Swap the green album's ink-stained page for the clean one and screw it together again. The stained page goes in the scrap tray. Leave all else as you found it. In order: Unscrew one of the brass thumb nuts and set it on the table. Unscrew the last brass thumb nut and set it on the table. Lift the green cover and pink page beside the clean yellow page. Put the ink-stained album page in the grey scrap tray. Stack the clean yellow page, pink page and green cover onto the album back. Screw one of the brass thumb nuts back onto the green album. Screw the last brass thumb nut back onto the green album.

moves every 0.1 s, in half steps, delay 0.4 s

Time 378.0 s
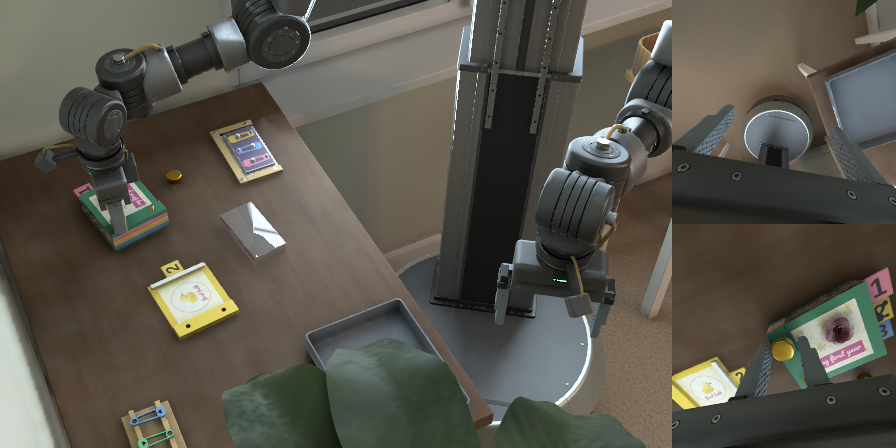C546 R411782523500600500475500597032e475715560 L567752447500600500402500518110e611710509

R498500501500620500500
R500500500500618500500
R500500500501602502500
R500500500501582502482
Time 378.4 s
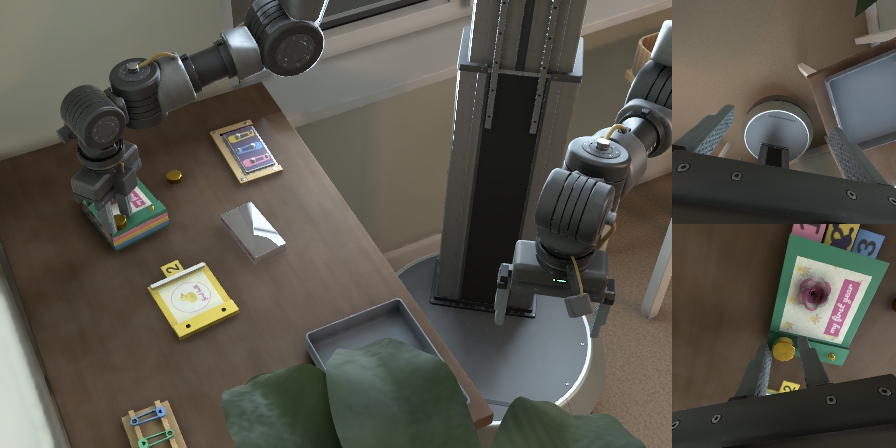C546 R411782523500600500554500584032e479716558 L567752447500600500402500518110e611710509

R500500500500548500500
hold
hold
hold
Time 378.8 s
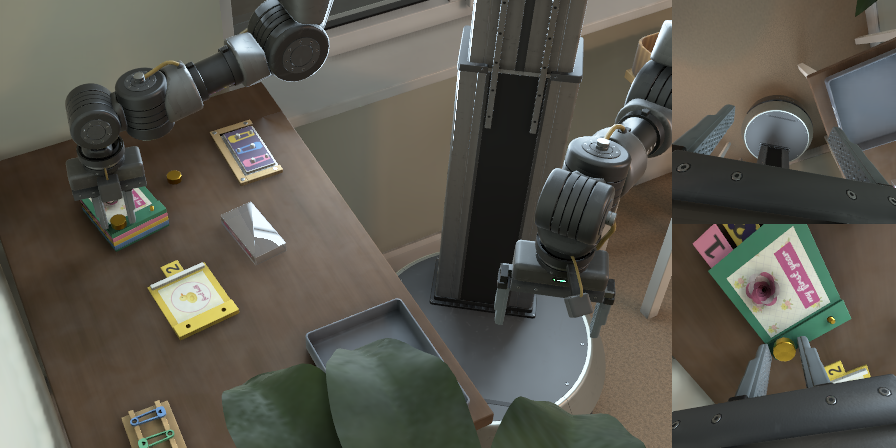C546 R411782523500600500597500522032e481716555 L567752447500600500402500518110e611710509

hold
R501500502500496500500
R501502502500472500500
R501506502500444500500
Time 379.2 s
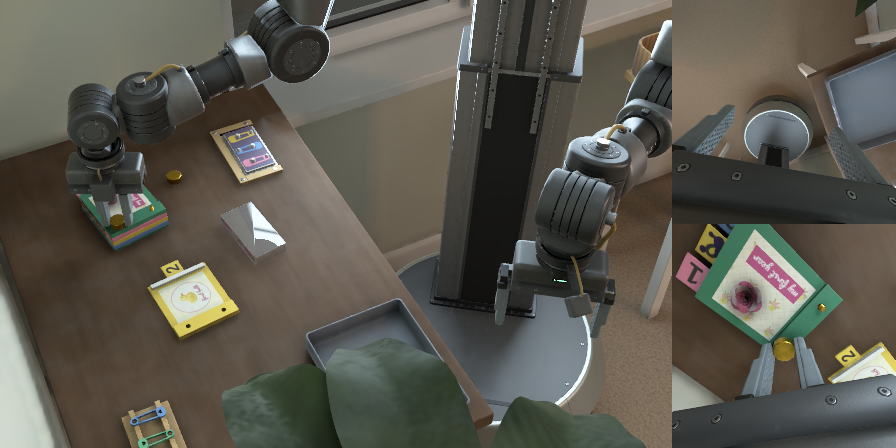C546 R411782523500600500600500501024e481716554 L567752447500600500402500518110e611710509

R500506500501412502500
R500506500501390502500
R501506502501378502500
R501506502502376499500
R501506502502376499500
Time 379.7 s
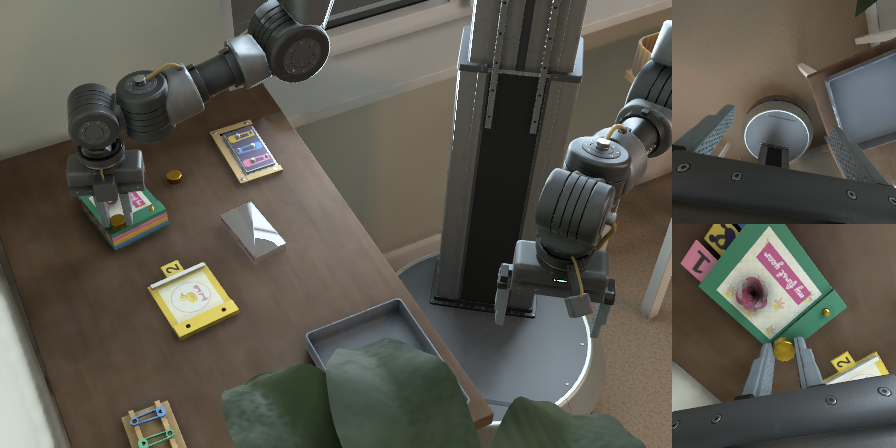C546 R411782523500600499598500518024e481716555 L567752447500600500402500518110e611710509

R501506502502374499500e477494520
R501506502502376499500
R502506503502376499500
R502506503502376499500
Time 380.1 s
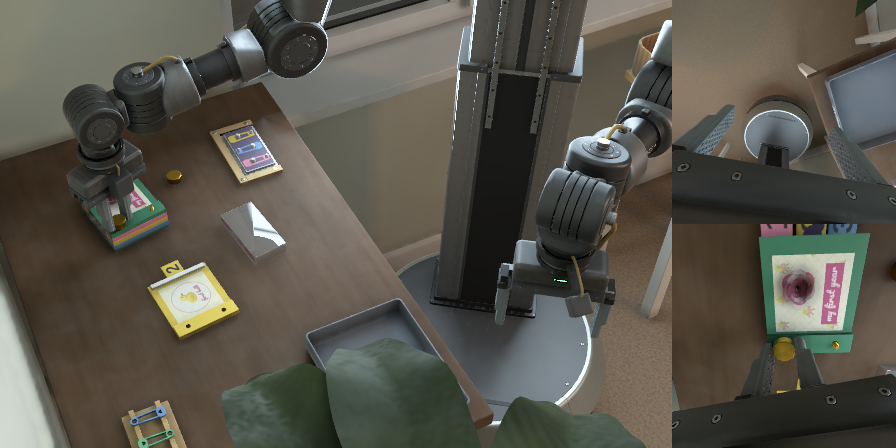C546 R410782523500600500559500581024e479716557 L567752447500600500402500518110e611710509

R502506503500374500500
R502506503501374502500
R501506502503376501500e448480526
R499506503503376501500
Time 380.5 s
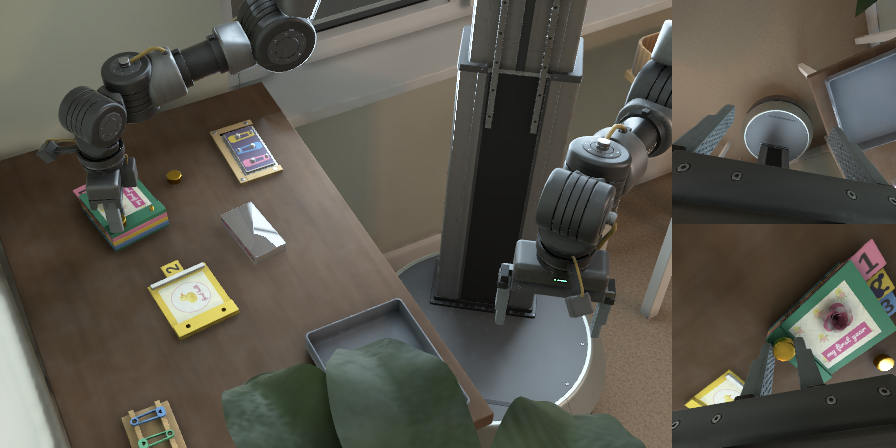C546 R410782523500600500480500598024e475715560 L567752447500600500402500518110e611710509

R499506503502376499500
R499506503500376500500
R499506503500380500500
R500508504500394500500
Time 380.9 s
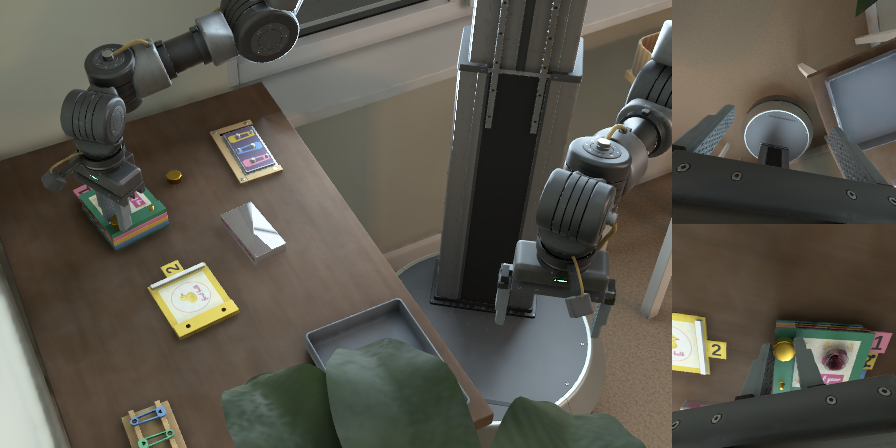C546 R411782523500600499414500550024e468712563 L567752447500600500402500518110e611710509

R500506504502414499500
R500504504503446501500
R499500503501470502500
R499494503500486500500
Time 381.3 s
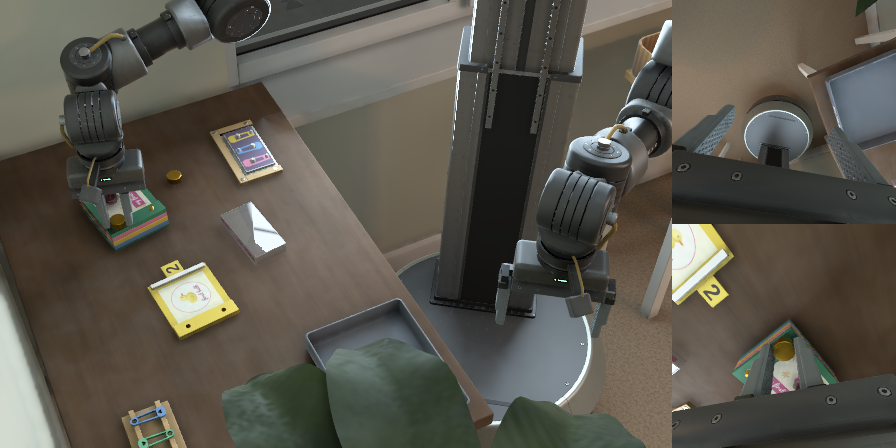C546 R411782523500600500404500471024e456706568 L567752447500600500402500518110e611710509

R501492502
R500492500500496500500
hold
R500498500
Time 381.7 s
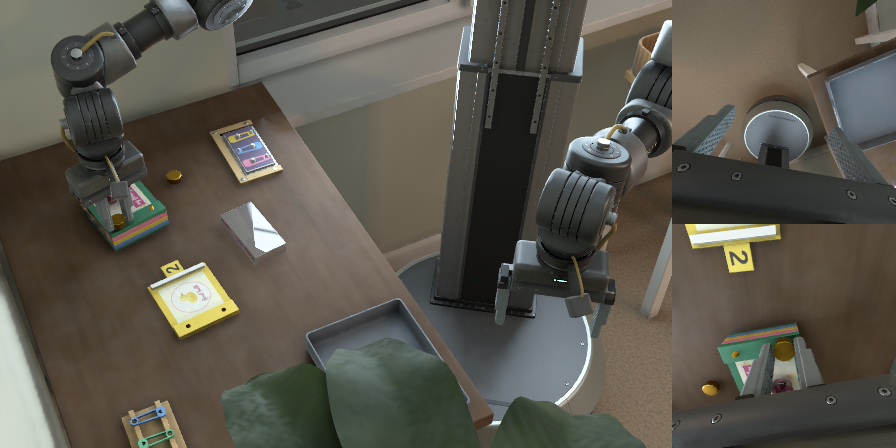C546 R411782523500600500424500435024e452703571 L567752447500600500402500518110e612710509

hold
hold
R505492504500514500500
R510484508500530500500
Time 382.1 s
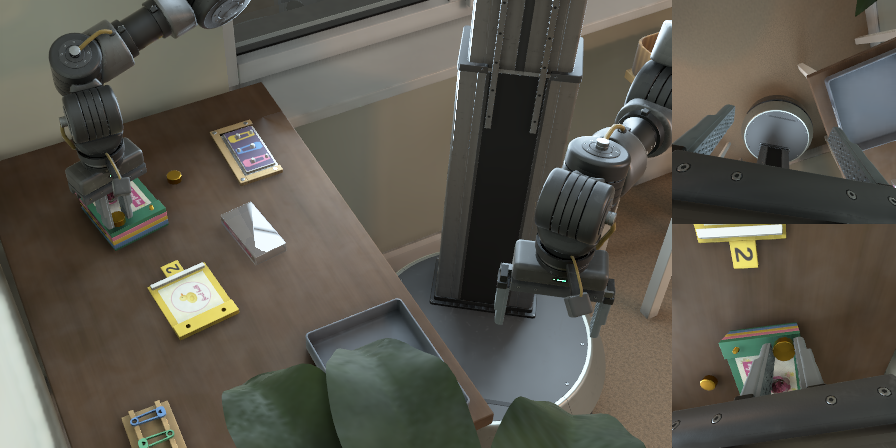C546 R411781523500600500426500432024e451703571 L567752447500600500402500518110e611710509

R517482515500542500500e531520499
R523484521500546500500e510506520
R526486526500548500500e468474554
R534488535500556500500e452458576
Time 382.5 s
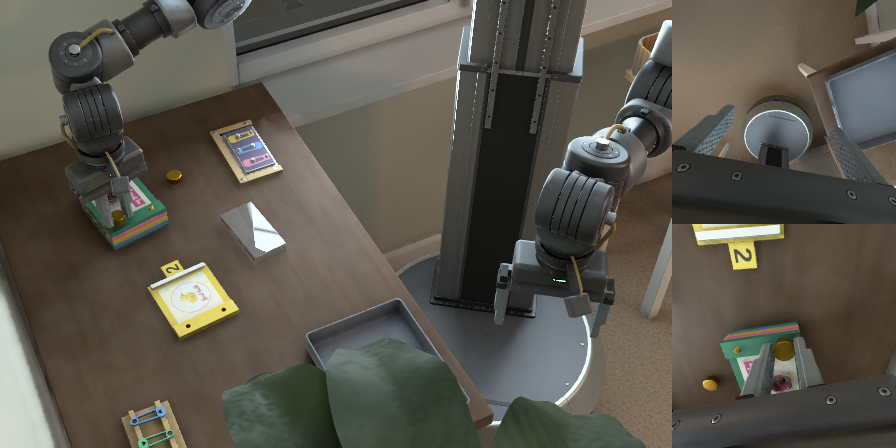C546 R411780524500600500423500436024e451703571 L567752447500600500402500518110e611710509

R557494556501572497500e471464592
R574500571500588496500e495474600
R581508579499600498500e503472605
R577518572499606498500e501468594
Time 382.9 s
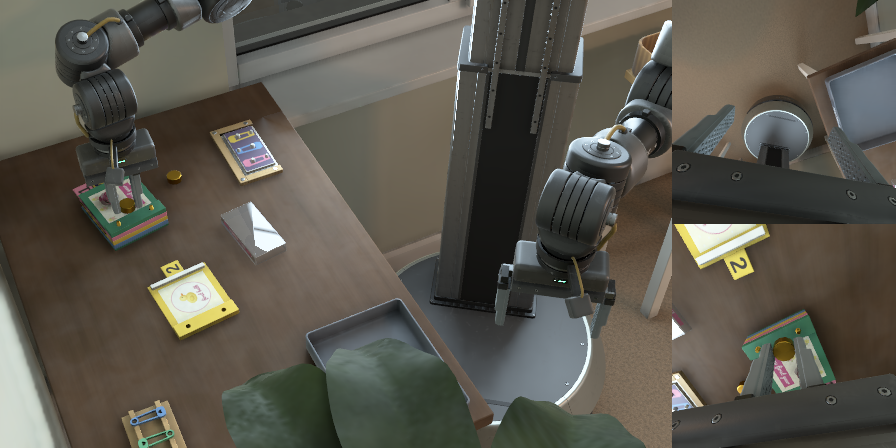C546 R415776527498600500407498464024e452704575 L567752447500600500402500518110e611710509

R560540552499608498500e502474565
R535558532499604498500e522502534
R517566515499590498500e539526508
R507564507500572500500
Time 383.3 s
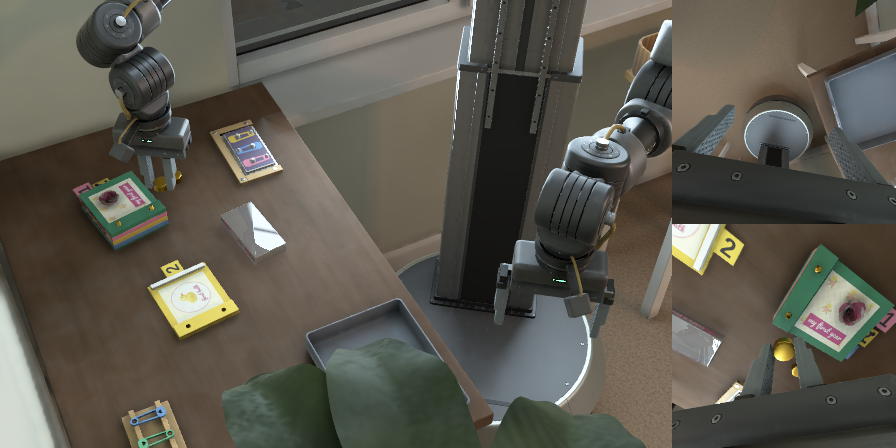C546 R429777541499600500403499523024e449698594 L567752447500600500402500518110e611710509

R501542502501544502500
R501524502501522502500
R502508499498508501500
hold
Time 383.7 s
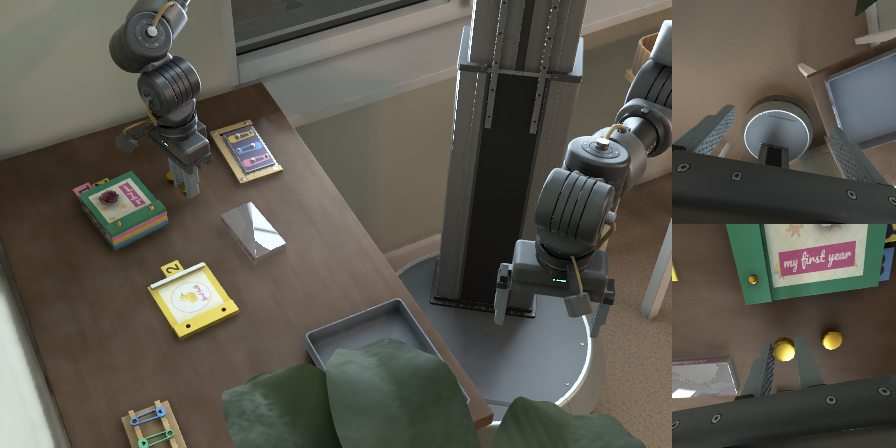C546 R435788547501600500437500578024e453697603 L567752447500600500402500518110e611710509

hold
R500502500500500500520
hold
hold
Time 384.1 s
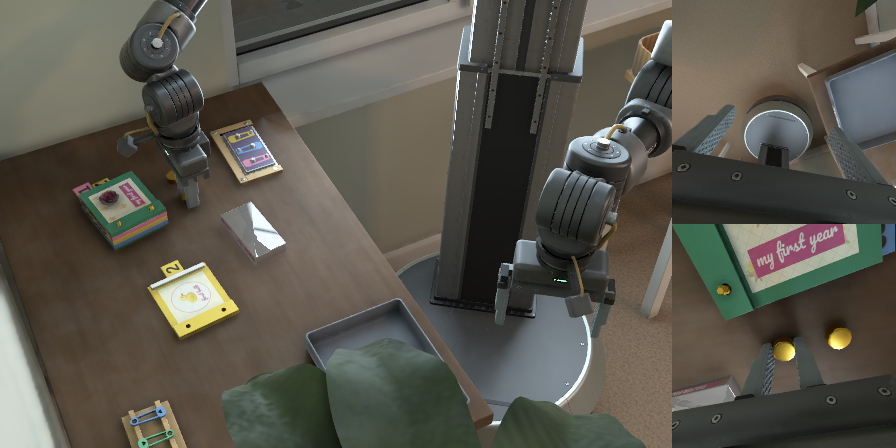C546 R435792547500600500450500586024e457700601 L567752447500600500402500518110e611710509

hold
R500496500
R500488500
R500474500500498500500
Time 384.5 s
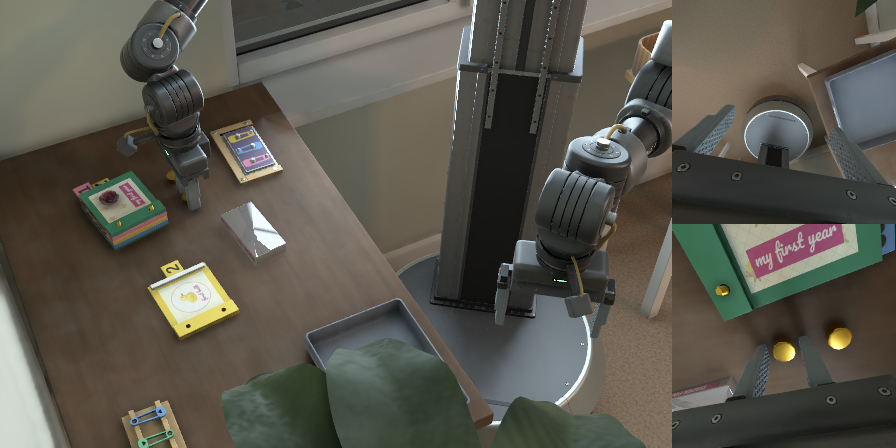C546 R435793547500600500450500587043e457701602 L567752447500600500402500518110e611710509

R500456500500494500500
R499440498500488500500e465472508
R494438494500466500500e434446504
R493446493502442499540e420434497
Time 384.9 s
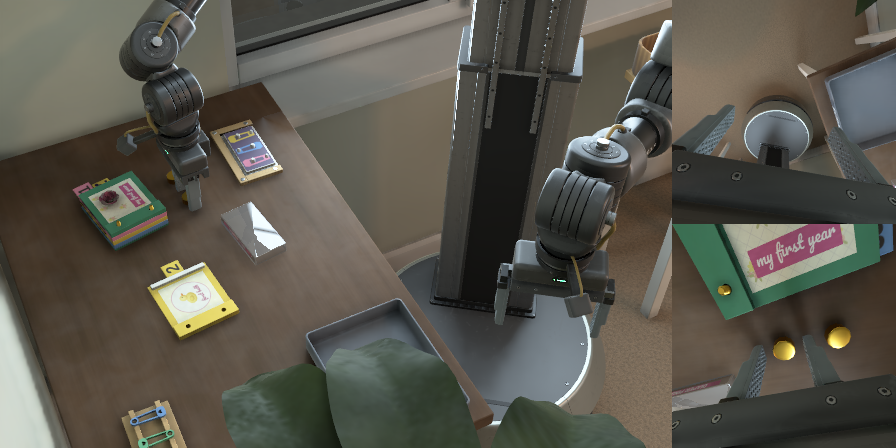C546 R435791547500600500450500587044e457700602 L567752447500600500402500518110e611710509

R489466490502418499540e431442489
R488482489502402499540
R486492485501394497540
R486496483499390498540
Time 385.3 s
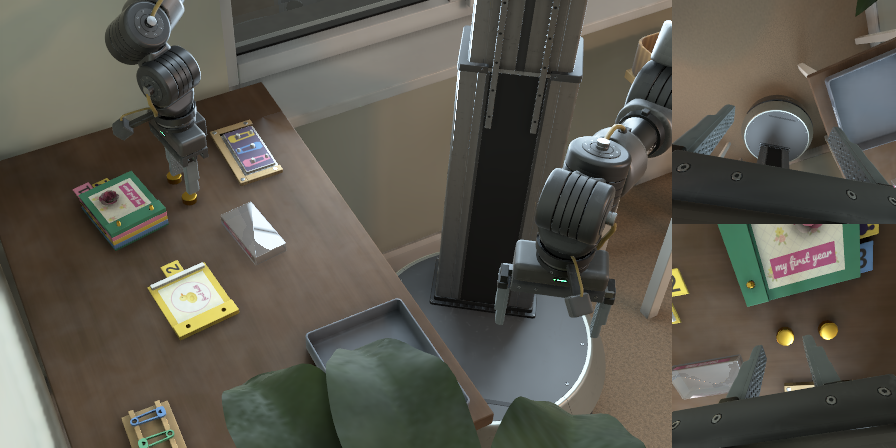C546 R434780546499600500437500578044e451695604 L567752447500600500402500518110e611710509

R485500484500390500536
R486500485500390500500
R486500485500392500500
R486500485500392500500
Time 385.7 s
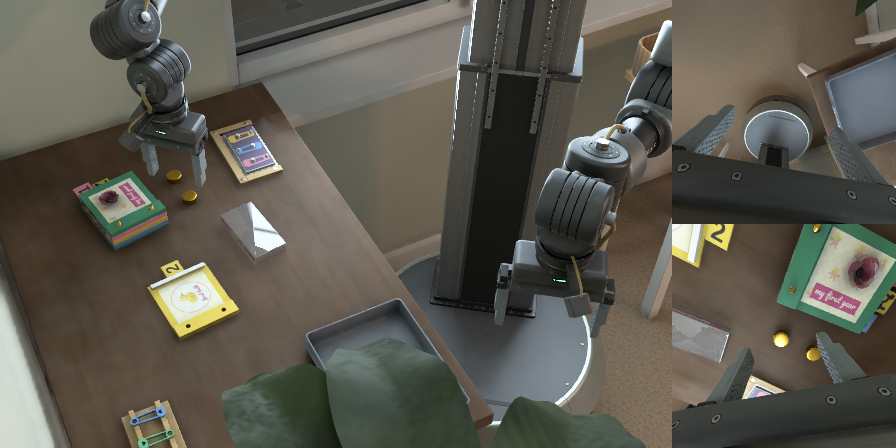C546 R432777544500600500403500523081e439685601 L567752447500600500402500518110e611710509

R486500485500390500500
R486500485500390500500
R486500485500390500500
R486500485500390500500
